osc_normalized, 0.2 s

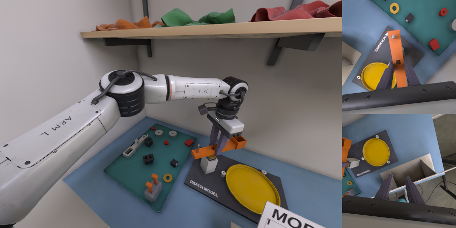R 334 -298 323, 0 0 -100, -65 -76 1, 40. L 524 -42 152, 0 -1 -100, 82 57 0, 32. Base. Camera 155 29 529, 80 27 -54, 32 -95 0

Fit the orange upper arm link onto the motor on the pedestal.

[0.000, 0.000, 0.000, 0.000, 0.000, 0.000, 0.37, 0.002, 0.001, -0.042, 0.000, 0.000, 0.000, 1.00, 0.000, 0.000, 0.000]
